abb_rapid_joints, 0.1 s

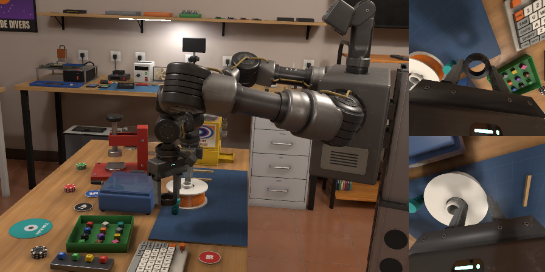R joints 99 -12 -117 67 -66 19 -25, 548 45 66, 0 0 -100, 28 -96 0, 45. L joints 108 37 -118 107 -69 8 133, 510 288 105, 0 0 -100, 43 90 0, 57. Torso joints 671. Camera -10 1337 643, 35 -89 -29, -93 -37 3
T_ROB_R: MoveAbsJ [99.1,-12.2,-117.1,67.2,-66.0,19.4,-25.1], vmax, fine, tool0;
T_ROB_R: g_MoveTo 44.7;
T_ROB_L: MoveAbsJ [108.0,37.3,-118.4,107.1,-69.5,8.4,132.6], vmax, fine, tool0;
T_ROB_L: g_MoveTo 57.2;
Set_torso [670.5];

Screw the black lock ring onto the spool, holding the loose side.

T_ROB_R: MoveAbsJ [99.1,-12.2,-117.1,67.1,-66.0,19.5,-25.2], vmax, fine, tool0;
T_ROB_R: g_MoveTo 59.7;
T_ROB_L: g_MoveTo 46.7;
